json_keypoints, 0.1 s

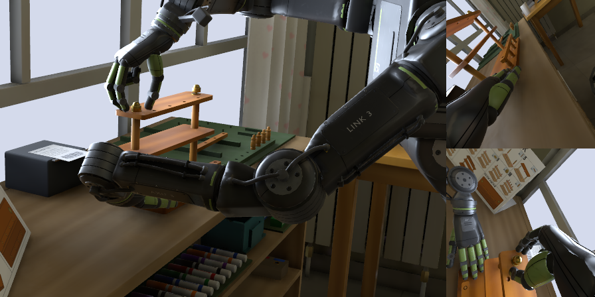R 532 -67 197, -1 -1 -100, 90 44 -1, 31, tips 16 26 124, 21 71 125, 6 74 126, -10 41 62, -22 40 56. L 505 46 -23, -4 -22 -98, 23 95 -22, 30, tips 56 -104 74, 27 -144 97, 4 -154 101, -17 -145 97, -40 -123 85. Base. Camera 372 1246 469, 0 -97 -26, -100 -1 6
{"right": {"points": [533.1, -64.9, 316.7, 509.4, -78.0, 197.0, 555.5, -55.2, 196.4], "thumb": [16.5, 26.2, 124.0], "index": [21.4, 71.2, 125.2], "middle": [6.2, 74.2, 125.5], "ring": [-10.3, 40.7, 62.1], "little": [-21.6, 39.6, 56.0]}, "left": {"points": [508.9, 72.1, 94.3, 510.4, 69.6, -28.2, 499.0, 22.4, -17.3], "thumb": [55.5, -103.9, 74.4], "index": [27.3, -143.8, 96.6], "middle": [4.4, -153.7, 101.2], "ring": [-17.3, -145.2, 97.2], "little": [-40.0, -123.2, 84.8]}, "base": [0.0, 0.0, 0.000]}

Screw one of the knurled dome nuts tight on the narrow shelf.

{"right": {"points": [533.7, -66.5, 316.3, 513.3, -78.9, 196.5, 552.6, -54.8, 196.1], "thumb": [15.5, 26.2, 124.0], "index": [23.2, 66.3, 125.3], "middle": [6.1, 68.0, 125.5], "ring": [-10.3, 40.6, 63.8], "little": [-21.6, 39.6, 57.9]}, "left": {"points": [507.0, 68.1, 84.8, 506.7, 66.3, -36.4, 498.8, 33.1, -31.0], "thumb": [55.7, -103.8, 75.0], "index": [27.1, -142.9, 97.7], "middle": [5.1, -131.7, 119.6], "ring": [-17.2, -145.1, 97.3], "little": [-40.0, -123.6, 84.0]}, "base": [-0.2, 0.0, 0.000]}
